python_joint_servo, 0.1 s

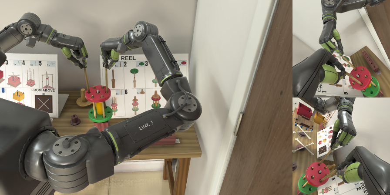R joints 87 36 -63 86 115 -69 -33, 508 -49 347, 4 29 -96, 13 95 29, 0, tips 15 38 124, 18 49 125, 6 44 70, -10 41 62, -21 39 56. L joints 79 39 -53 109 88 -67 4, 469 37 347, 14 -26 -96, -43 85 -29, 0, tips 15 -43 124, 17 -54 126, 6 -44 68, -9 -41 61, -21 -40 55. Torso joints 370. Base. Camera -232 -503 836, 74 30 -60, 38 -93 1
right.servo_j([1.517, 0.629, -1.099, 1.497, 1.999, -1.206, -0.580])
right.gripper.move(0.000)
right.move_thumb(0.015, 0.038, 0.124)
right.move_index(0.018, 0.049, 0.125)
right.move_middle(0.006, 0.044, 0.070)
right.move_ring(-0.010, 0.041, 0.062)
right.move_little(-0.021, 0.039, 0.056)
left.servo_j([1.384, 0.684, -0.928, 1.900, 1.528, -1.169, 0.071])
left.gripper.move(0.000)
left.move_thumb(0.015, -0.043, 0.124)
left.move_index(0.017, -0.054, 0.126)
left.move_middle(0.006, -0.044, 0.068)
left.move_ring(-0.009, -0.041, 0.061)
left.move_little(-0.021, -0.040, 0.055)
torso.move(0.370)
base.move(0.000, 0.000, 0.000)

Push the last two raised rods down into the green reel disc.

right.servo_j([1.492, 0.631, -1.104, 1.509, 1.986, -1.189, -0.587])
right.move_thumb(0.016, 0.044, 0.123)
right.move_index(0.017, 0.049, 0.125)
right.move_middle(0.006, 0.043, 0.070)
left.servo_j([1.358, 0.688, -0.937, 1.910, 1.509, -1.153, 0.067])
left.move_thumb(0.016, -0.048, 0.123)
left.move_index(0.017, -0.050, 0.125)
left.move_ring(-0.010, -0.041, 0.061)
left.move_little(-0.021, -0.039, 0.055)
